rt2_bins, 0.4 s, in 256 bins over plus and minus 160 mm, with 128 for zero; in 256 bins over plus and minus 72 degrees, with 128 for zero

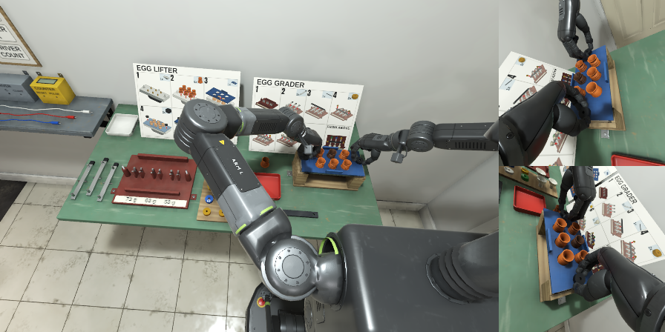R 475 -103 126, 0 0 -100, 62 78 0, 19, tips 16 29 124, 23 62 125, 6 65 125, -10 43 56, -22 42 51. L 476 96 125, 0 0 -100, -44 90 0, 19, tips 15 -30 124, 23 -63 125, 6 -64 124, -10 -43 56, -22 -41 51. Base. Camera -103 303 842, 58 0 -81, 6 -100 4

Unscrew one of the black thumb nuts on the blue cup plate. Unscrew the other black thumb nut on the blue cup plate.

0 128 127 127 128 128 160 244 128 132 126 128 127 128 127 126 127 128 128 128 128 128 128 128 127 128 128 127 160 246 128 127 128 128 128 128 128 128 128 128 128 128 128 128 128 128 128 128
